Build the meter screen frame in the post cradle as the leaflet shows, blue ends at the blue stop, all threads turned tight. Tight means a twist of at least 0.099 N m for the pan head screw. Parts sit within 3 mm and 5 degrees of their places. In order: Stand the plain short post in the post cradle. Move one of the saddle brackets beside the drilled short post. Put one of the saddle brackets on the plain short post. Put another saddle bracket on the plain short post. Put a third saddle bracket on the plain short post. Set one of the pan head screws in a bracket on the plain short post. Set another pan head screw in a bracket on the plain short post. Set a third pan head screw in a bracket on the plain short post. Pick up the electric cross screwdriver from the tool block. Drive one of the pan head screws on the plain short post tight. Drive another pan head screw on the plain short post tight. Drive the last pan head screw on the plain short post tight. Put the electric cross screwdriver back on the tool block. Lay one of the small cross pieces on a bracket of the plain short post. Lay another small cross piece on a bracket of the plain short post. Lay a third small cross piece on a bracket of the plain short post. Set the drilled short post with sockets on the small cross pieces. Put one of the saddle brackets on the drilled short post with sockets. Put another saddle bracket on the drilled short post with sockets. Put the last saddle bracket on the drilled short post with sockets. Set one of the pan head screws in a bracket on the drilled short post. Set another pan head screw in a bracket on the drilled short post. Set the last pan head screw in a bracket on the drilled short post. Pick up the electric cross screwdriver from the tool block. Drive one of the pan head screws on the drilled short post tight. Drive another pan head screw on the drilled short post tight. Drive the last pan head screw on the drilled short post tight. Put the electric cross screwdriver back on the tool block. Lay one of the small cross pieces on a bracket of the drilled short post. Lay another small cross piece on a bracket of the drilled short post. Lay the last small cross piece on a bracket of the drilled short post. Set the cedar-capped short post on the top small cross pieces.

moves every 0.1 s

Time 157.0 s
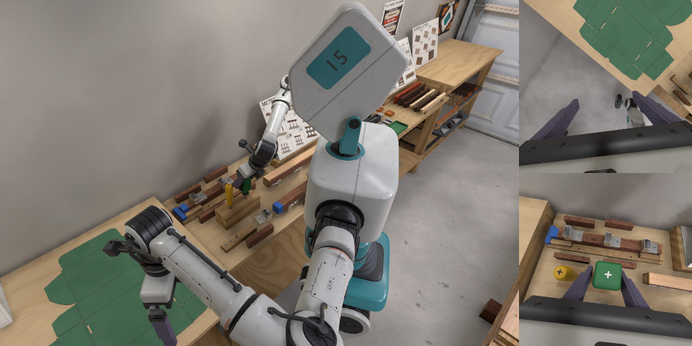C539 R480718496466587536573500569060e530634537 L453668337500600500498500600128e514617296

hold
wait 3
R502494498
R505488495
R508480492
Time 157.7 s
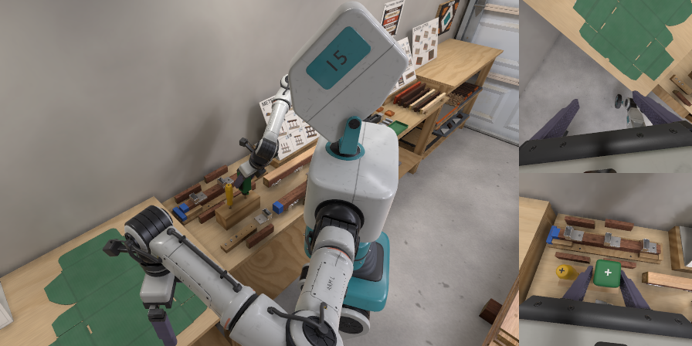C539 R481716495466587536573500569060e530633537 L453668337500600500498500600128e514617296

R511474489
R514465486
R515459484
R511461489
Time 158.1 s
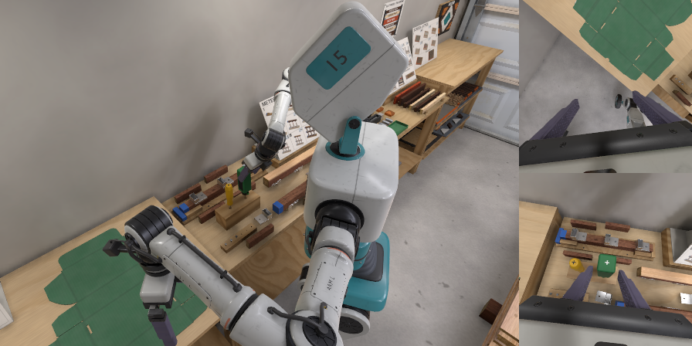C539 R487701489465587536572500569060e531625535 L453668337500600500498500600128e514617296

R505467497
R495476509500501500500
R485486520498503502500
R475498528492508506500
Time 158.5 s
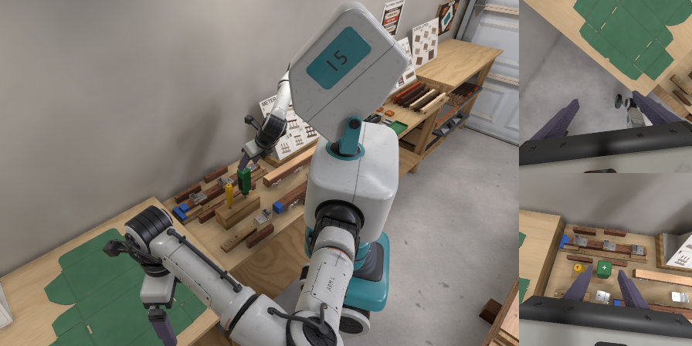C539 R485690492465587536574502568060e536620538 L453668337500600500498500600128e514617296

R469507533485514509500e532516526
R468513533480519511500e533522525
R468515531477522513500e532525522
R469517529476524513500
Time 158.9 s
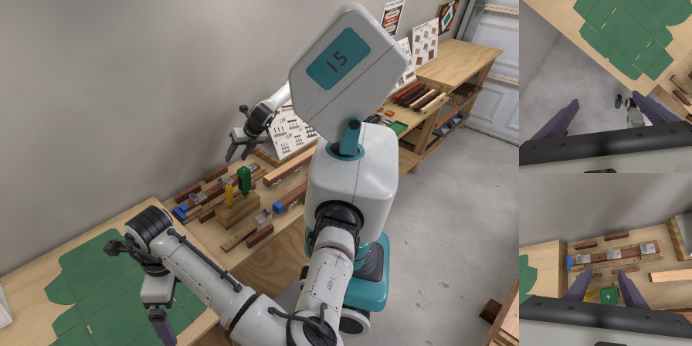C539 R472695506459589522586530541060e549629548 L453668337500600500498500600128e514618296

R470519528475524511500
R471521525473524509500
R471522523472524508500
R471523520471524507500
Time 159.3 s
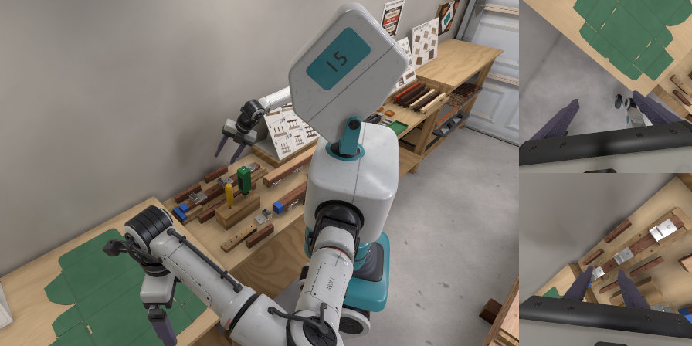C539 R461703517452588506588548499060e558639552 L453668337500600500498500600128e514618296

R471525518471524505500
R470528515471523503500
R469531511472521502500
R470534506477517500500
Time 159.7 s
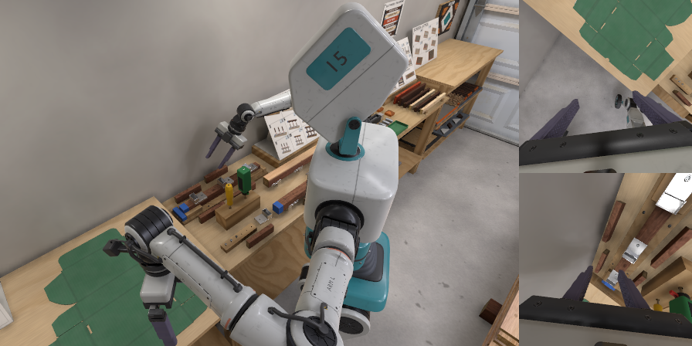C539 R447716525445582485574539445060e556648552 L453668337500600500498500600128e514618296

R471534501482513500500
R476530496489508500500
R483523494e483509491
R490514494499501501500
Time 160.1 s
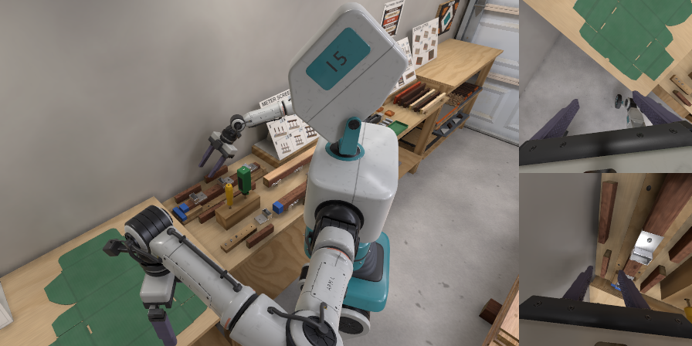C539 R437729525443579478566527430060e547656548 L453668337500600500498500600128e514618296

R494506497
R498503499
R498501499
hold
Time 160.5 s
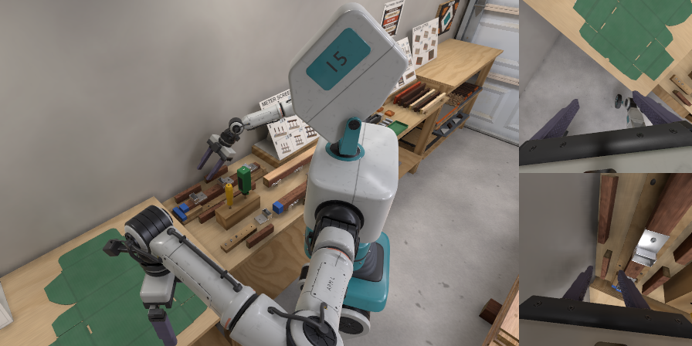C539 R435730525442579478565528430060e546656547 L453668337500600500498500600128e514618296

hold
hold
R498504498500500500477
R494509496
R488517494
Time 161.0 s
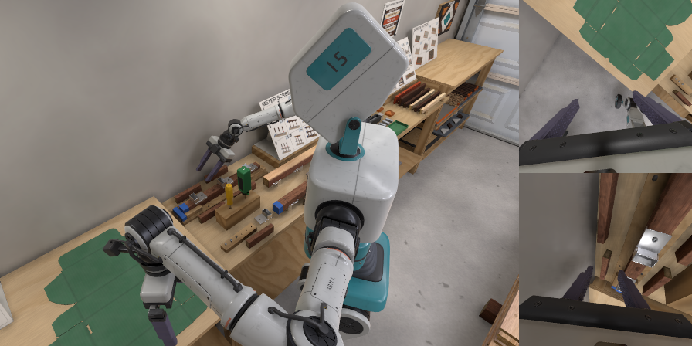C539 R434732524442579478565528430060e544657546 L453668337500600500498500600128e514618296

R482523493
R480528492
R479529492
R482524493
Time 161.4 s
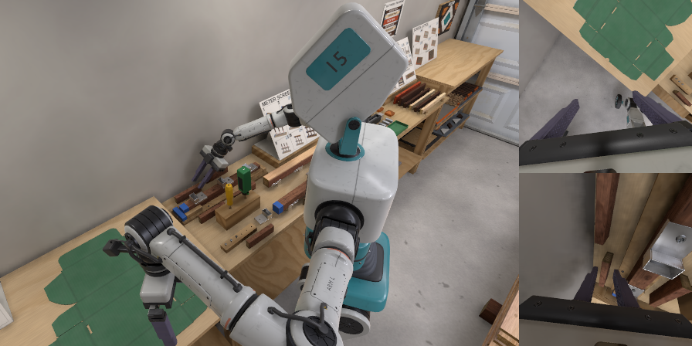C539 R425744520443579477566527430037e535665538 L453668337500600500498500600128e514618296

R487517495
R492510497
R496505499500500500500
R498502500
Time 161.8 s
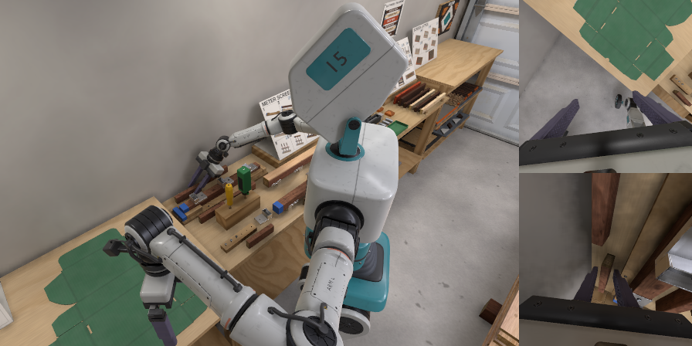C539 R421749519443579477566527430037e530669533 L453668337500600500498500600128e514618296

R499501500
hold
hold
R500500500500500500463
hold
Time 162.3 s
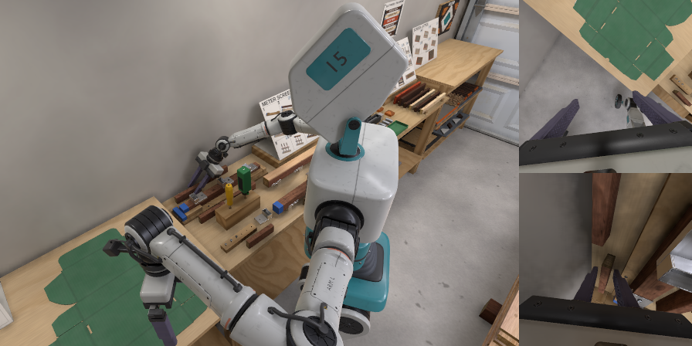C539 R421749519443579477566527430037e530669533 L453668337500600500498500600128e514618296

hold
hold
R500499500
R500494500
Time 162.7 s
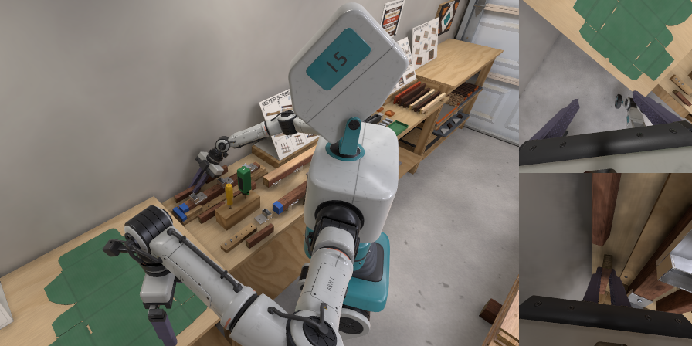C539 R421749519443579477566527430018e530669533 L453668337500600500498500600128e514618296

R500486500501500500500
R501477499504498501500
R501470497509495503500
R502466493518490505500
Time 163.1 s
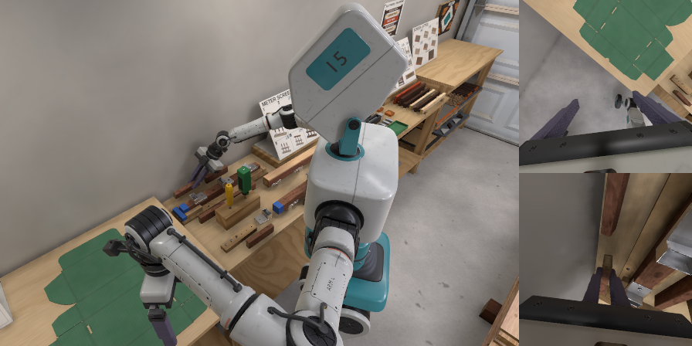C539 R421740518442579481567534434018e531662537 L453668337500600500498500600128e514618296

R504465487527486506500
R505467484533483505500
R505469484535483503500
R504470483535483501500
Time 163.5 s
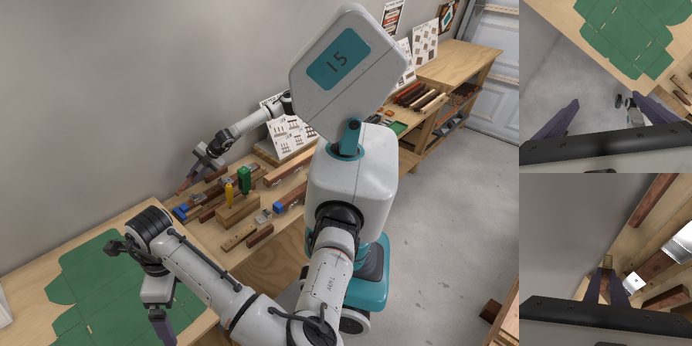C539 R423727513439579500575558468018e530648538 L453668337500600500498500600128e514618296

R504471482536483499500
R505472482536483496500
R506473482536484494500e476470470
R506474482537485492500
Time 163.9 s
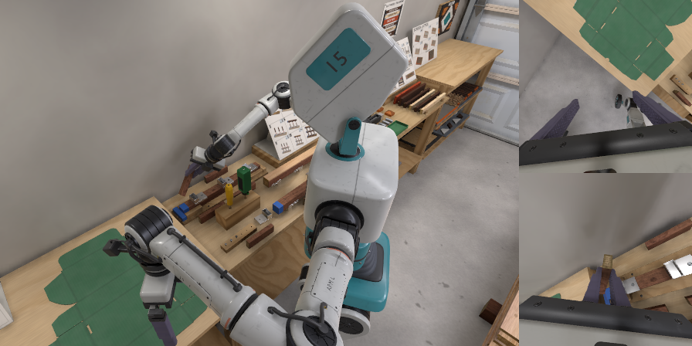C539 R425713504438573529578556528018e521636529 L453668337500600500498500600128e514617296

R506476482536486490500
R506481483534488488500
R506486486531490487500
R505495489524492489500
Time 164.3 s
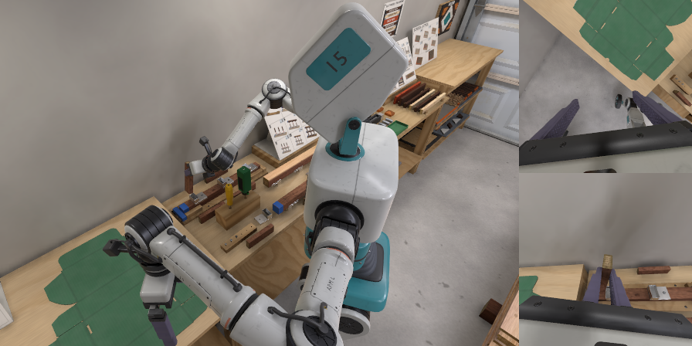C539 R428704497442562553576518563018e511627511 L453668337500600500498500600128e514617296

R503505493517494492500
R501513497510497495500
R500516499504499498500
R500512500
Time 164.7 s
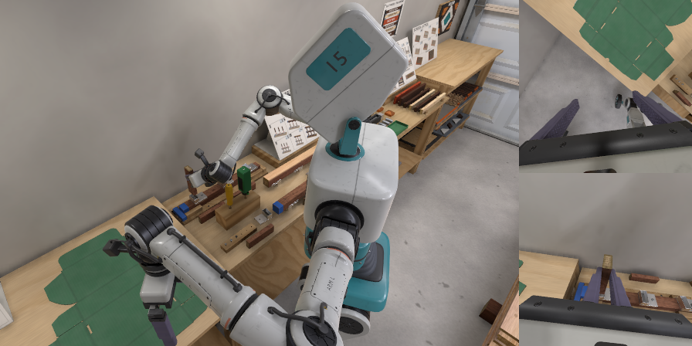C539 R428709495444557560573500568018e507630503 L453668337500600500498500600128e514618296

R501506499
R501502499
R500502500
hold
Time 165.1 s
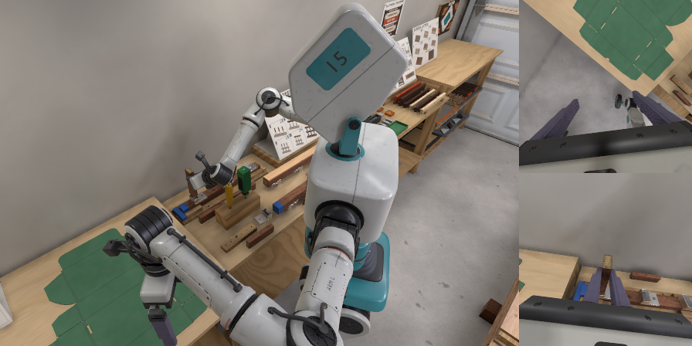C539 R429710495444557560573500568018e507631503 L453668337500600500498500600128e514618296

R500500500
hold
hold
R500503501501500501500
R499506501502500502500
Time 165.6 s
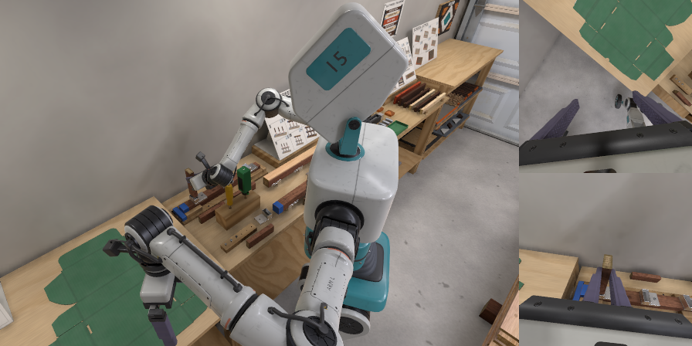C539 R429712495443556560573500568018e507631503 L453668337500600500498500600128e514618296

R499510501
R500512501501500501500
R500514500
R500513499
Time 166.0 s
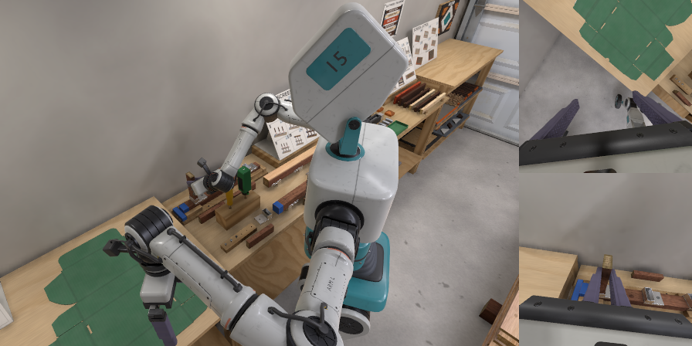C539 R428717495443555561573500568018e506635501 L453668337500600500498500600128e514618296

R500511500
R500509500
hold
R500502500
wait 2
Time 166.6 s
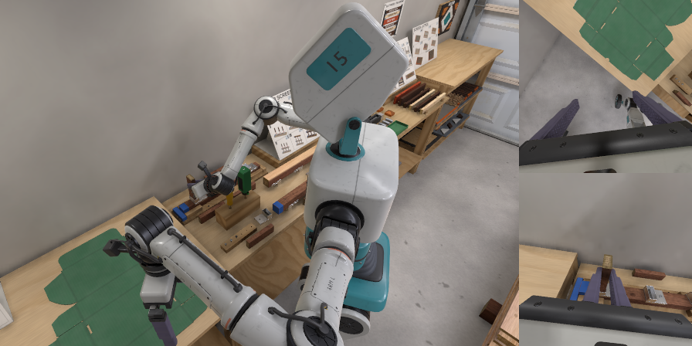C539 R428719495443555561573500568018e505637500 L453668337500600500498500600128e514618296

R500502500500500500517
hold
hold
hold
hold
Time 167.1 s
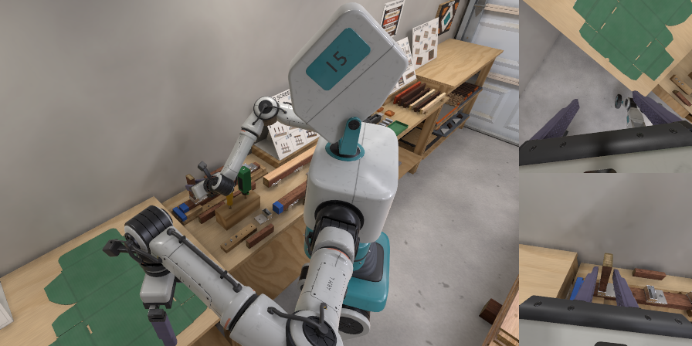C539 R428720495443555561573500568035e505638500 L453668337500600500498500600128e514618296

hold
hold
hold
R504496496
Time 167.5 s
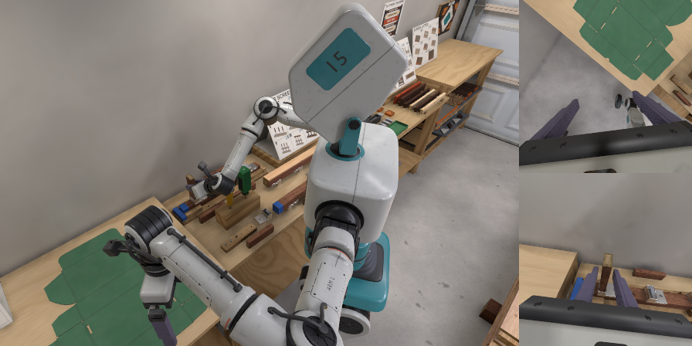C539 R428720495443555561573500568035e505638500 L453668337500600500498500600128e514618296

R509492491
R514486486
R518482481499500500500
R521479480497500501500
